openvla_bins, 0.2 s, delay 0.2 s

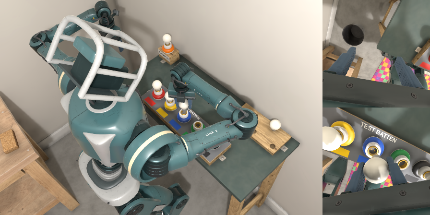R 98 -11 1300, 12 58 81, 97 10 -22, 42. L -228 -301 1475, 12 57 81, 79 44 -43, 80. Base. Camera 1195, -11 -58 -81

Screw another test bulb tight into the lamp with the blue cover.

128 128 128 128 128 128 75 128 128 128 128 128 128 185 128 128 128
